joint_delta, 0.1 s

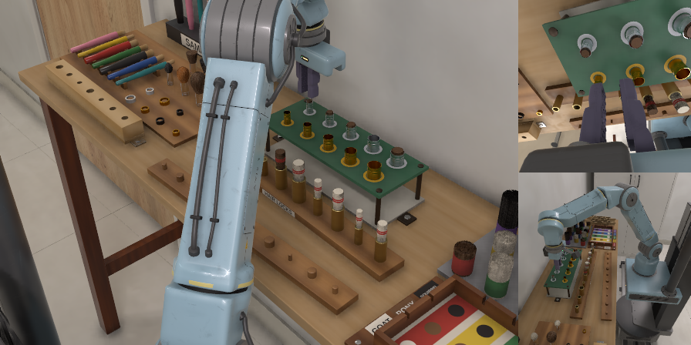R joints -33 31 4 76 -28 87 12, 518 330 141, 0 0 -100, 0 -100 0, 14. Torso joints 404. Base. Camera -193 -477 765, 48 64 -60, 78 -63 -5

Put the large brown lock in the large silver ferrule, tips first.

R496440504601521450529509 B500500500
